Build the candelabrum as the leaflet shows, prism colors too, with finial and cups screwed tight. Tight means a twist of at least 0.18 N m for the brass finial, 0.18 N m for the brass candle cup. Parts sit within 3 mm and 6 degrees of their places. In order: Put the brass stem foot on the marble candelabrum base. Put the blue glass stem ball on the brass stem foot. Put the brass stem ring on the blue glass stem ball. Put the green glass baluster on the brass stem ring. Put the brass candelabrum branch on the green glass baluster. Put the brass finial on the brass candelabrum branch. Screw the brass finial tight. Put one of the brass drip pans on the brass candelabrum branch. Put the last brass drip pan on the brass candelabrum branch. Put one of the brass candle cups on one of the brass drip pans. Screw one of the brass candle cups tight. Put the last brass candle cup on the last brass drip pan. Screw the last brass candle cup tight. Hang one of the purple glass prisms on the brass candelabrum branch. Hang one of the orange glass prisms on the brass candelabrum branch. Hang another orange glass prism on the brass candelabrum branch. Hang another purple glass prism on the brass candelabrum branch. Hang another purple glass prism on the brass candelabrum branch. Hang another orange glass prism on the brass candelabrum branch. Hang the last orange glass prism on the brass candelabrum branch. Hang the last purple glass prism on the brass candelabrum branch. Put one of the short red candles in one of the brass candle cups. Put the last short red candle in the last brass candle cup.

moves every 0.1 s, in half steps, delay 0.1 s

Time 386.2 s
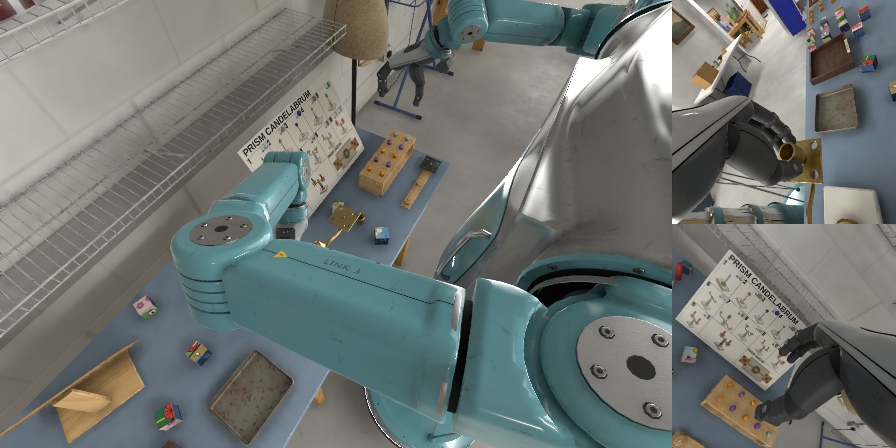C556 R538625427500600500414500551072t515503624i524590625m506590625e631587422 L476652321500600499500501600019t514472624i524437625m506438626e475572285

L498500500502476500500t501496499i499502499m500503499
L498500502502442500500t500501500i500499500m500499500
L498500502502408500500
L498502500500390500500t501502500i500498500m500499500e494518473
L500502500500386500500t501502500i500497500m500499499
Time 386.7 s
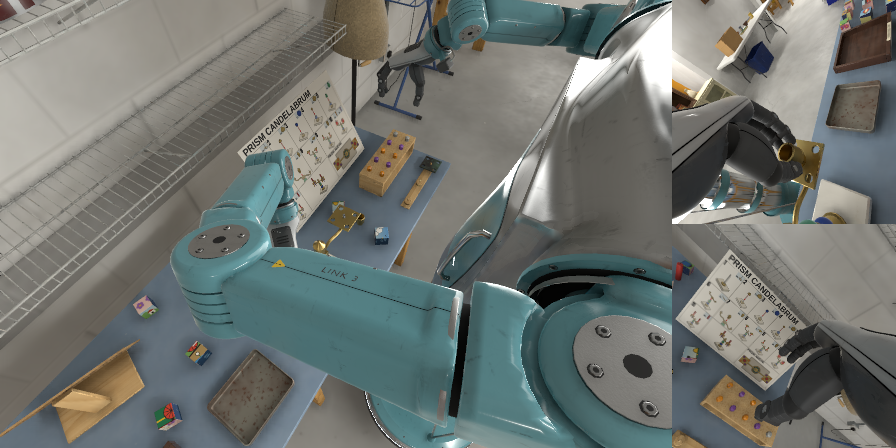C556 R538625427500600500414500551072t515503624i524590625m506590625e631587422 L475652321500600500464500593022t514473624i524436625m506435626e475575283

L502500502500388500500t500504500i500496500m500498499
L500500500502388500500t500505500i500494500m500492499e481510430
L500500500502388498500t500503500i500495500m501492499
L500500500502388498500t501502500m501495500
L502500498502388498500m501500500e489502399
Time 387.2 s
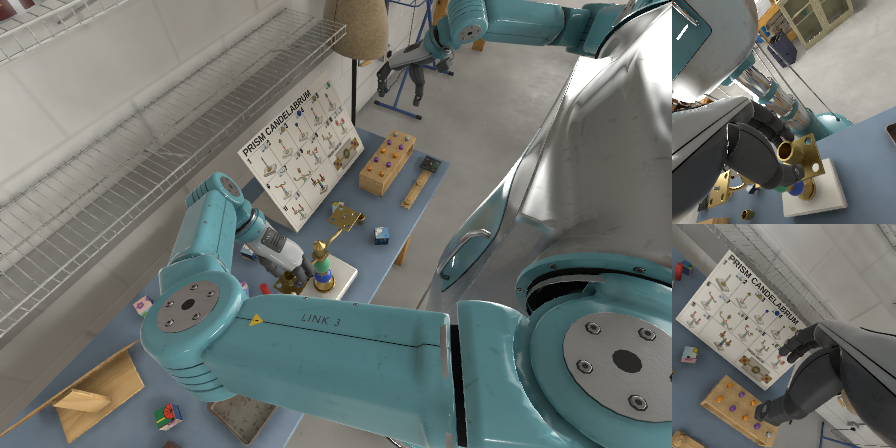C556 R538625427500600500414500551072t515503624i524590625m506590625e632586422 L475652321499600500402499518034t514478624i524430625m506428625e472578268

L502500498500390500500t501500500
L502500500502390500500m500501500
L500500500502392500500e506486406
L500498500502406498500
L502498500502422498500e500468453
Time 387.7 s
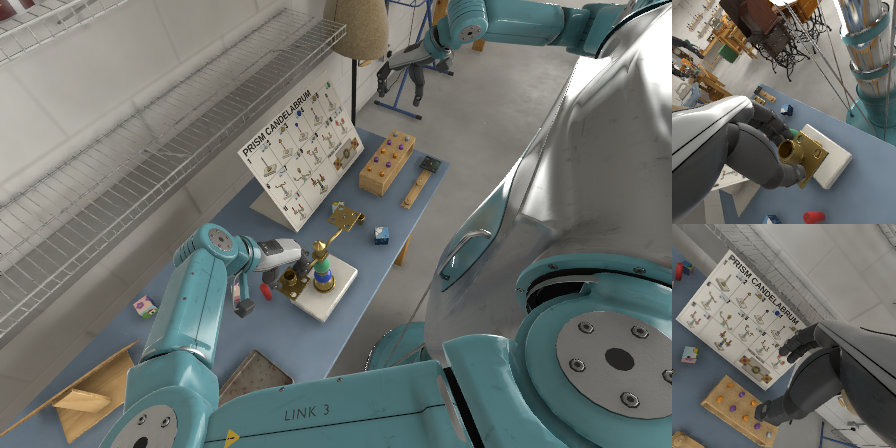C556 R538625427500600500414500551072t515503624i524590625m506590625e632587422 L475653321499600499431498427035t515478624i524429625m507428625e471576243

L502500500502430500500
L502500500502436500500e497468479
L504498499502442498500
L504498499502444498500
L502500500500444500500
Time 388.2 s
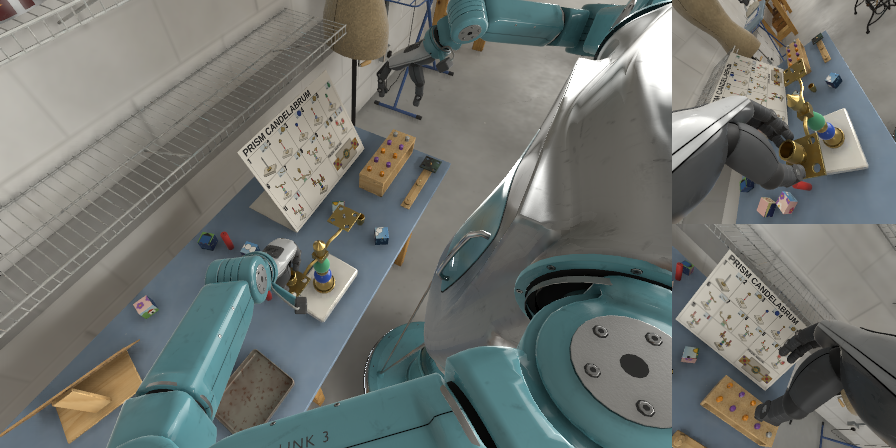C556 R538625427500600500414500551072t515503624i524590625m506590625e631587422 L475653321500600499487499401035t515478624i524429625m507428625e471570234

L500502500500432500500
L498502500500416500500
L498500502500402502500
L498498502502394502500e517564533
L498498502502390502500
